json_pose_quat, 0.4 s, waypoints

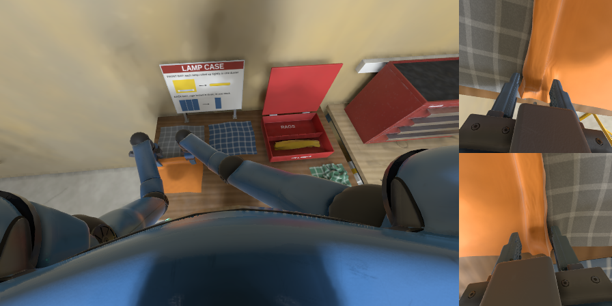R 499 166 37, -1 0 -100, 100 0 -1, 49. L 504 364 37, 0 0 -100, -100 0 0, 49. Base. Head -6 63. Camera 93 -6 860, 45 -5 -89, -10 -99 0
{"right": {"position": [0.499, 0.166, 0.037], "rotation": [0.004, -0.707, -0.707, 0.002], "gripper": 0.049}, "left": {"position": [0.504, 0.364, 0.037], "rotation": [0.003, 0.706, -0.708, 0.000], "gripper": 0.049}, "base": [0.000, 0.000, 0.000], "head": [-0.102, 1.098]}

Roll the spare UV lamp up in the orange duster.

{"right": {"position": [0.496, 0.165, 0.017], "rotation": [0.001, -0.710, -0.704, 0.000]}, "left": {"position": [0.501, 0.364, 0.017], "rotation": [-0.002, 0.706, -0.708, 0.000]}}
